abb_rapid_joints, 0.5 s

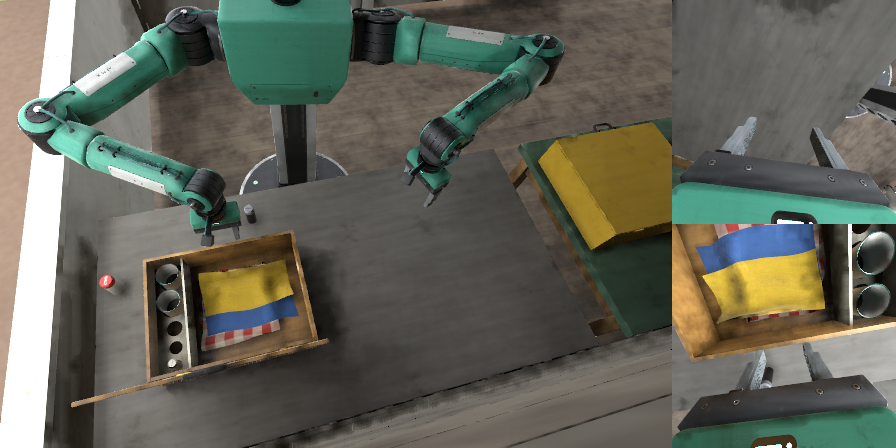R joints 90 46 -95 114 84 -84 59, 539 -186 159, 7 0 -100, 17 -99 1, 55. L joints 112 68 -107 123 99 -89 -6, 465 327 245, -1 0 -100, -87 -49 1, 80. Torso joints 643. Base. Camera 990 27 1092, -45 8 -89, 7 100 6
T_ROB_R: MoveAbsJ [89.7,45.6,-95.0,113.5,84.0,-83.5,58.6], vmax, fine, tool0;
T_ROB_R: g_MoveTo 55.1;
T_ROB_L: MoveAbsJ [112.2,67.9,-107.0,123.1,99.0,-88.7,-6.5], vmax, fine, tool0;
T_ROB_L: g_MoveTo 79.7;
Set_torso [643.3];
Set_base [0.0,0.0,0.0];

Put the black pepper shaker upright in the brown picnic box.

T_ROB_R: MoveAbsJ [88.7,43.3,-95.1,128.8,85.0,-85.9,76.0], vmax, fine, tool0;
T_ROB_L: MoveAbsJ [112.0,67.9,-107.1,123.1,98.8,-88.5,-6.5], vmax, fine, tool0;
Set_torso [644.9];
Set_base [0.0,-0.1,0.0];
